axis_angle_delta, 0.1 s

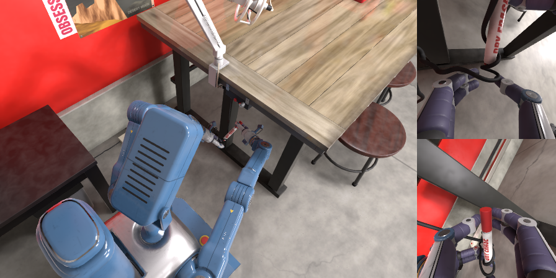R 748 192 369, 33 90 -29, 50 -43 -75, 14, tips 0 -16 145, 12 14 146, -12 14 147. L 633 213 283, 50 -46 -73, -29 -89 36, 25, tips 0 22 146, 12 -21 147, -12 -21 146. Camera -26 -311 1491, 43 40 -81, 71 -70 3

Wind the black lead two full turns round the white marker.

right position: -0.2 0.1 0.0; rotation: 0.61 0.58 0.55 0.4; gripper: 0.0; thumb: 0.0 0.9 -0.3; index: 0.0 -0.7 -0.3; middle: 0.0 -0.7 -0.2
left position: 0.0 0.1 0.1; gripper: 2.6; thumb: 0.0 0.1 0.0; index: 0.0 0.0 -0.1; middle: 0.0 0.0 0.0
